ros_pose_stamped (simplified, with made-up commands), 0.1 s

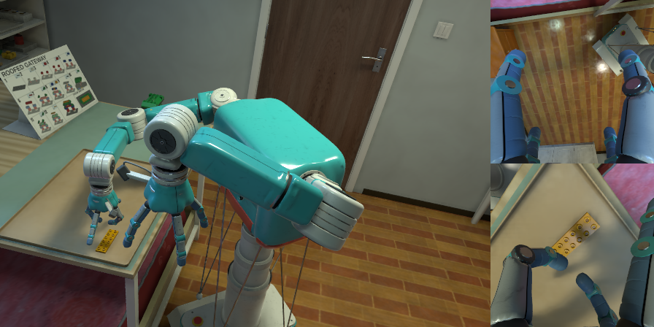R 497 -110 840, -1 -1 -100, 80 -60 -1, 18, tips 0 -16 111, 95 0 110, 0 16 111, -95 0 110. L 451 315 1179, 0 1 -100, 1 -100 -1, 126, tips 0 73 123, 73 0 123, 0 -73 123, -73 0 123. Base. Camera 631 818 1702, -45 -70 -55, -88 46 14
right_pose: {position: {x: 0.4975, y: -0.1099, z: 0.8398}, orientation: {x: -0.895, y: -0.446, z: 0.008, w: 0.000}}
right_gripper: {position: 0.0183}
right_thumb: {thumb_x: 0.0000, thumb_y: -0.0159, thumb_z: 0.1109}
right_index: {index_x: 0.0949, index_y: 0.0000, index_z: 0.1098}
right_middle: {middle_x: 0.0000, middle_y: 0.0159, middle_z: 0.1111}
right_ring: {ring_x: -0.0949, ring_y: 0.0000, ring_z: 0.1098}
left_pose: {position: {x: 0.4511, y: 0.3151, z: 1.1793}, orientation: {x: -1.000, y: -0.005, z: -0.002, w: 0.003}}
left_gripper: {position: 0.1261}
left_thumb: {thumb_x: 0.0000, thumb_y: 0.0727, thumb_z: 0.1231}
left_index: {index_x: 0.0728, index_y: 0.0000, index_z: 0.1231}
left_middle: {middle_x: 0.0000, middle_y: -0.0728, middle_z: 0.1231}
left_ring: {ring_x: -0.0728, ring_y: 0.0000, ring_z: 0.1231}
base: {forward: 0.0000, left: 0.0000, turn_left: 0.000}

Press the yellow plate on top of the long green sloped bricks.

right_pose: {position: {x: 0.5070, y: -0.0925, z: 0.8306}, orientation: {x: -0.895, y: -0.446, z: 0.004, w: 0.000}}
right_gripper: {position: 0.0186}
right_thumb: {thumb_x: 0.0000, thumb_y: -0.0154, thumb_z: 0.1103}
right_index: {index_x: 0.0967, index_y: 0.0000, index_z: 0.1081}
right_middle: {middle_x: 0.0000, middle_y: 0.0155, middle_z: 0.1108}
right_ring: {ring_x: -0.0960, ring_y: 0.0000, ring_z: 0.1089}
left_pose: {position: {x: 0.4510, y: 0.3150, z: 1.1793}, orientation: {x: -1.000, y: -0.005, z: -0.002, w: 0.002}}
